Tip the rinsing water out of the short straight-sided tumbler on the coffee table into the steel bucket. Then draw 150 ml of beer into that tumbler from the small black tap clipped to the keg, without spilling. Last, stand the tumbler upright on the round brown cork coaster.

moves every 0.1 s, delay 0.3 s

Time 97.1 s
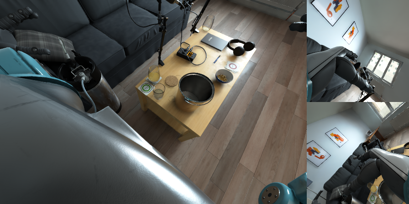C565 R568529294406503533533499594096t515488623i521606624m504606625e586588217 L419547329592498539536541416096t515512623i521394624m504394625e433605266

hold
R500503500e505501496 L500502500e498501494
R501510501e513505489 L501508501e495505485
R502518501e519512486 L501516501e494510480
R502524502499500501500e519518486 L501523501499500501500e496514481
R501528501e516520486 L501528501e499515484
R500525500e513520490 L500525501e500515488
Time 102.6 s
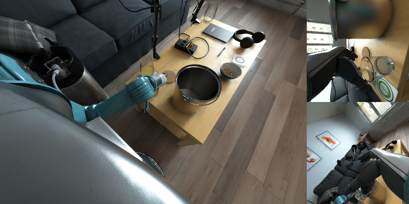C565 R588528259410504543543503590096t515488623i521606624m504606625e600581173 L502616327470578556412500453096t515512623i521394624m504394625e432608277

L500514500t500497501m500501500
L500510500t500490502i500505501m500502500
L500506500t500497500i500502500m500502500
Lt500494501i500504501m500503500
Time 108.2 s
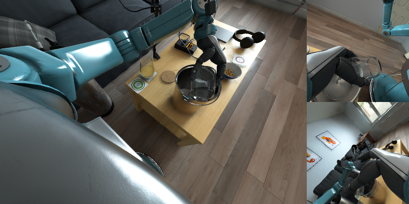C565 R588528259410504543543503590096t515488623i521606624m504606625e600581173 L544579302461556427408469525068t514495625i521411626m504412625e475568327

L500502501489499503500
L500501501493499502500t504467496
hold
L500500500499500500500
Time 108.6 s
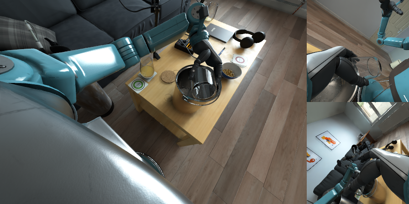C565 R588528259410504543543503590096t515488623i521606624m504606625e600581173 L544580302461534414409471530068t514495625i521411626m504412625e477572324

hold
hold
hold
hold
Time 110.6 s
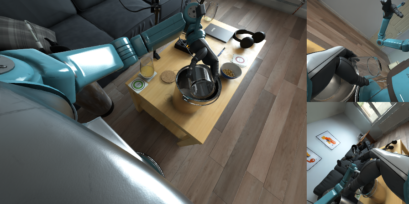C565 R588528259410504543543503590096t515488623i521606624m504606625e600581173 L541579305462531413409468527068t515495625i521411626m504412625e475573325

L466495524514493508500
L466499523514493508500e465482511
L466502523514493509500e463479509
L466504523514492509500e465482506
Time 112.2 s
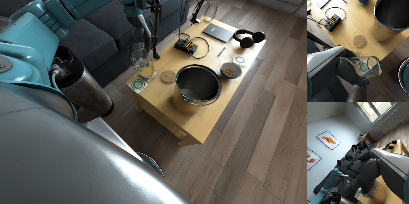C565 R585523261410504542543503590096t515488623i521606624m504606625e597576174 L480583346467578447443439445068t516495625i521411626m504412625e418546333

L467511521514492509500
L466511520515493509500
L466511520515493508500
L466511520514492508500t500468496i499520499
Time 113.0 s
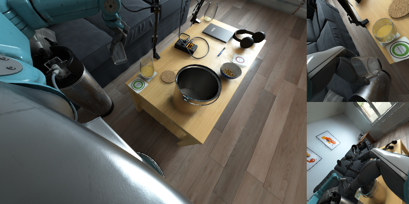C565 R585523261410504542543503590096t515488623i521606624m504606625e597576174 L453593364456585472472457414068t517495625i521411626m504412625e401539325

L461513522513492509500
L459514523513492508500
L456515524511491507500t499468496i500520499
L455515523509491506500
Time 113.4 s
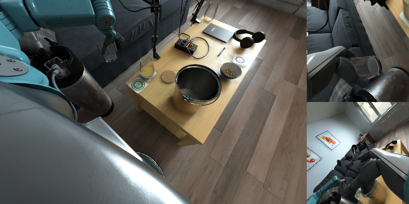C565 R585523261410504542543503590096t515488623i521606624m504606625e597576174 L435599375446583485489476403068t517495625i520411626m504412625e397537322

L455515522507491505500
L454515522506491505500
L454516522506490504500
L454516521506490504500
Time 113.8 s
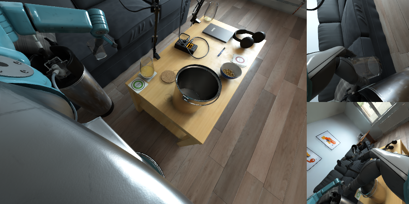C565 R585523261410504542543503590096t515488623i521606624m504606625e597576174 L418604384440579490502489401068t516495625i521411626m504412625e395536320

L453516519506491504500
L453516518506491503500
L455515517505492503500
L459514515505493503500t499467496
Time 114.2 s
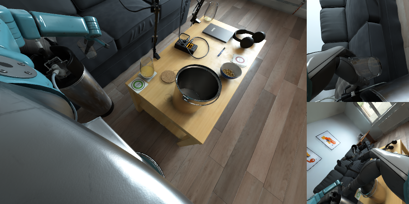C565 R585523261410504542543503590096t515488623i521606624m504606625e597576174 L395612394436575487519500402068t516495625i521411626m504412625e396540321

L468510511504494502500e511512505
L479506506503496501500
L491502503
hold
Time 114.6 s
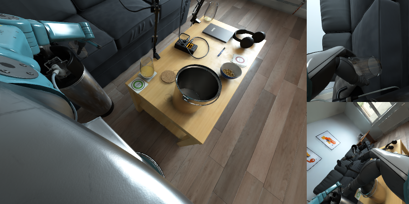C565 R585523261410504542543503590096t515488623i521606624m504606625e597576174 L376619401434573485530508405068t515495625i521411626m504412625e400547322

hold
hold
L494499498501498500500
L486500496501496500500
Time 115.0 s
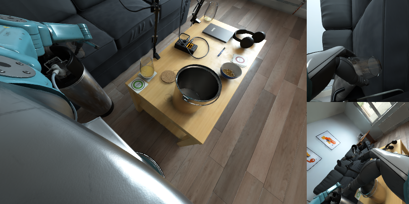C565 R585522261410504542543503590096t515488623i521606624m504606625e597576174 L372620402434573485532510406068t515495625i521411626m504412625e402549323

L475500492501493500500
L469501490501491499500
L473505491501492499500
L483510494500495500500
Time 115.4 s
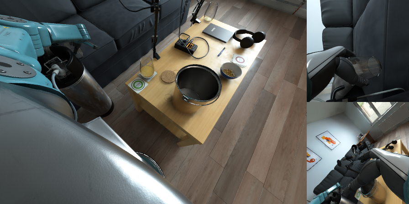C565 R585522261410504542543503590096t515488623i521606624m504606625e597576174 L368620401434574483536510407068t515495625i521411626m504412625e402549323

L493511497500498500500
L498509499
L500505500
hold
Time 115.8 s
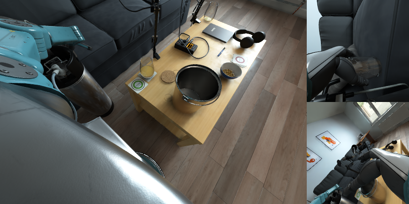C565 R585522261410504542543503590096t515488623i521606624m504606625e597576174 L358623397437574477545511411068t514495625i521411626m504412625e403551323

hold
L500500500t500475498i500515500m500510499
Lt500492500i500505500m500504500
Lt500501500i500499500m500499500
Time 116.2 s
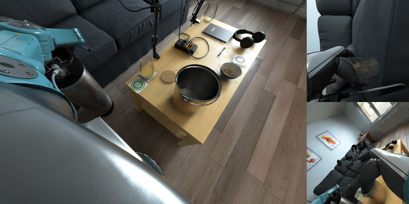C565 R585522261410504542543503590096t515488623i521606624m504606625e597576174 L358625397437574477545511411068t514495625i521411626m504412625e404554323

Lt500501500i500498500
Lt500501500i500498500m500498500
Lt500501500i500498500m500497500
L500500500t500505500i500494500m500493500
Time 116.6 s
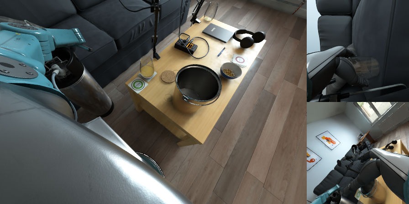C565 R585522261410504542543503590096t515488623i521606624m504606625e597576174 L358625397437574477545511411071t514497625i521411626m504411625e405554323

Lt500509499i500492500m500489500
Lt500509499
Lt500505500i500497500
Lt500501500i500499499
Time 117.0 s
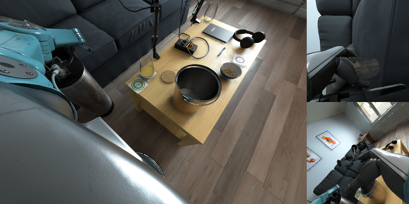C565 R585522261410504542543503590096t515488623i521606624m504606625e597576174 L358625397437574477545511411081t515502625i521405626m504406625e404554323

hold
hold
Lt500499500i500494498m500501500
Lt500493501i500498499m500503500
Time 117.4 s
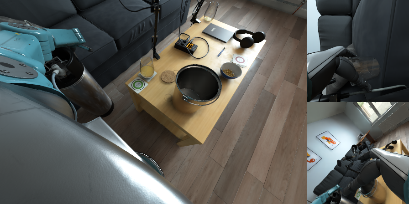C565 R585522261410504542543503590096t515488623i521606624m504606625e597576174 L358625397437574477545511411092t515508624i521402627m504399625e404554323

Lt500487502i500502500m500505500
L501500500t500501500i500496499m501500500
L504499502i500494498m500498500
L508497505t500506499i500493497
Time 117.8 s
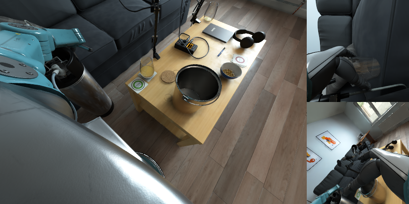C565 R585522261410504542543503590096t515488623i521606624m504606625e597576174 L358625397437574477545511411087t515504625i521404627m504401625e405554323

L515494508t500503499i500497498
L520489509499502501500t500500499
L524478510498506502500t500499500
L523466509496509504500
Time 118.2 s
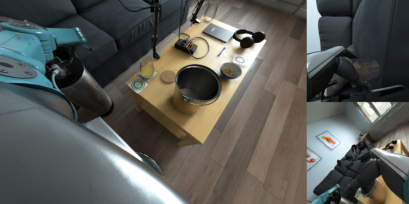C565 R585522261410504542543503590096t515488623i521606624m504606625e597576174 L361624398437574477545511411091t515507624i521402627m504400625e405554324

L515456506494507505500
L506451503492502506500
L501449501491500507500
L499452496491500507500
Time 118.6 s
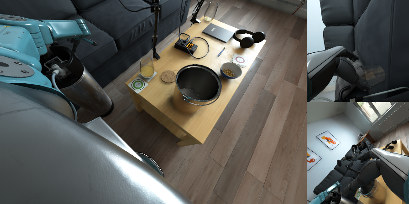C565 R585522261410504542543503590096t515488623i521606624m504606625e597576174 L369615402433572480538510408090t515507624i521403627m504400625e403549324

L498467479494500506500
L494483463497500505500
L481495463498500503500
L470502473
